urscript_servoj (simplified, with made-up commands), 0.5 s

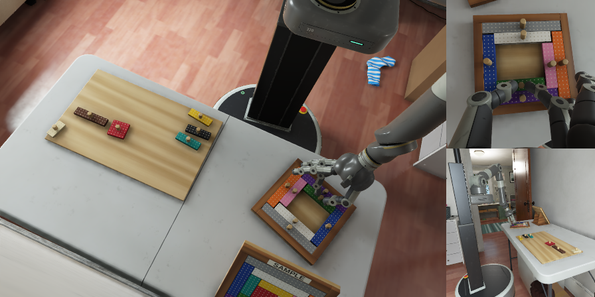R joints -42 58 -3 120 87 -28 92, 470 173 46, 36 -28 -89, -57 -82 3, 13, tips 0 -18 176, 30 110 168, 0 18 179, -30 111 168. Torso joints 869. Camera 880 -147 1015, -43 -2 -90, -26 96 10
servoj([-0.7328, 1.0206, -0.0530, 2.0995, 1.5228, -0.4949, 1.6034])
rq_move(233)
set_thumb([0.000, -0.018, 0.176])
set_index([0.030, 0.110, 0.168])
set_middle([0.000, 0.018, 0.179])
set_ring([-0.030, 0.111, 0.168])
set_torso([0.869])

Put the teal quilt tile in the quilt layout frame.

servoj([-0.6931, 0.8862, -0.0782, 2.2110, 1.4708, -0.4694, 1.5596])
rq_move(213)
set_thumb([0.000, -0.025, 0.176])
set_index([0.030, 0.123, 0.159])
set_middle([0.000, 0.023, 0.179])
set_ring([-0.030, 0.123, 0.158])
